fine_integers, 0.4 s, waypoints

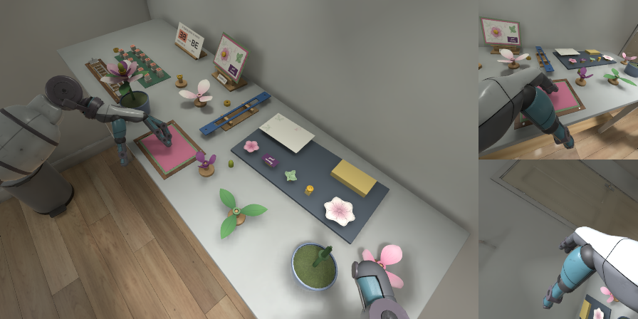R 705 39 1286, 70 71 7, 71 -71 2, 119, tips 21 -14 152, 30 130 154, 6 130 155. L 528 653 889, 8 -63 -78, -99 -15 2, 119, tips 22 13 152, 29 -123 155, 6 -129 154. Camera 557 100 1473, 28 54 -79, 89 -45 1
70519,3857,128572,-16861,-7168,-18212,11900,2131,-1356,15192,2994,12956,15361,575,13024,15452,52755,65283,88919,19798,-16861,6874,11881,2155,1299,15208,2921,-12323,15549,622,-12922,15405

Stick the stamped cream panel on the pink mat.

70575,3881,128553,-16871,-7166,-18210,11900,2125,-1353,15192,2996,12954,15362,572,13023,15453,52481,65211,88223,19723,-16873,6766,11900,2174,1308,15236,2936,-12879,15382,625,-12973,15403
